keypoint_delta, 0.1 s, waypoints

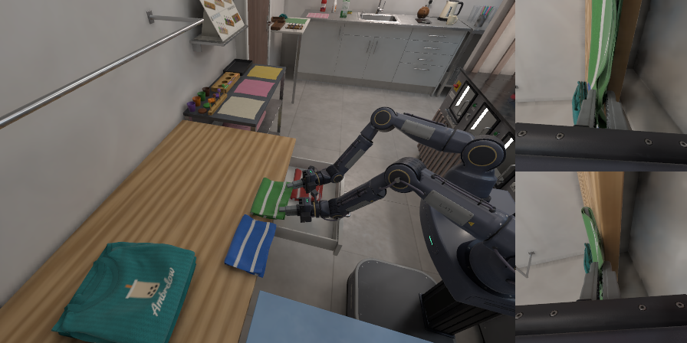R 151 819 749, -96 15 -23, 16 99 -5, 4. L 105 816 606, -98 17 6, 16 99 -5, 13. Base. Camera 1650, 0 69 72, 100 0 0

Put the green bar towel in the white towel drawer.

R502498499501506500500497501 L503500500497487500501512499 B500501500
